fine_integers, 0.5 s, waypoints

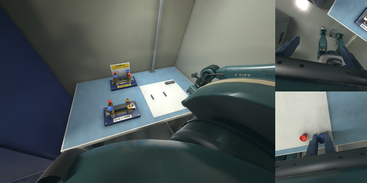R 205 -535 25, 0 0 -100, -29 -96 0, 17. L 301 216 337, 0 0 -100, 0 -100 0, 110. Base. Head -34 46. Camera 96 -46 479, 58 -40 -71, -57 -82 0
20542,-53454,2483,-31061,4665,-29,1691,30061,21645,33685,31412,18,16,11000,0,0,0,-6007,7949

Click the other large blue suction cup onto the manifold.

23345,-48402,7988,-31060,4665,-19,0,30032,21671,33651,31410,22,13,11000,-3,-1,0,-5987,7937
